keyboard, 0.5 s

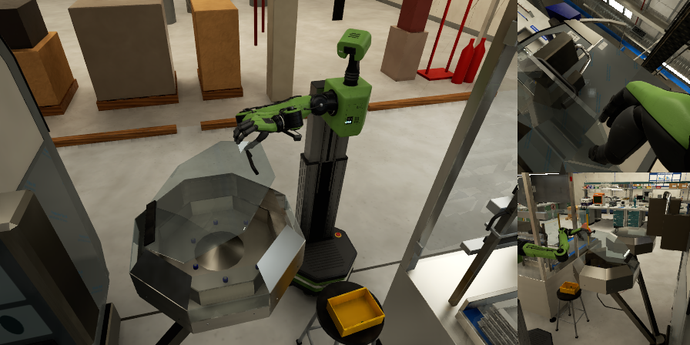R -59 626 991, -74 61 -28, -48 -78 -40, 40, tips 16 19 125, 21 73 126, 4 74 126, -12 74 121. Camera 2072, 0 61 79, 100 0 0

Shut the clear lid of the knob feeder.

> d51 f95 s4 i3 q8 l1 x19 thumb 0 0 -1
